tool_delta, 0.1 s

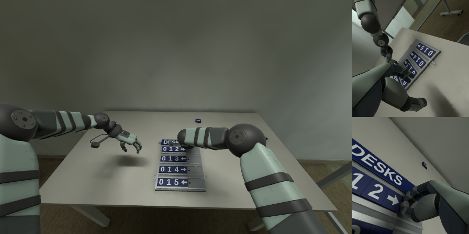R 73 612 467, -1 100 1, 34 -1 94, 9, tips 12 28 104, 20 50 105, 5 50 105, -8 36 47. L -214 505 374, 0 100 0, -100 0 2, 48, tips 13 -9 105, 20 -69 106, 5 -69 105, -8 -34 55. Base. Camera 642, 0 62 78, 100 0 0

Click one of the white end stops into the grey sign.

R500499501500500500491t502517494i498492497m500492496r500500501 L500500500500500500501t500500500i500499500m500500500r500500500 B500500500
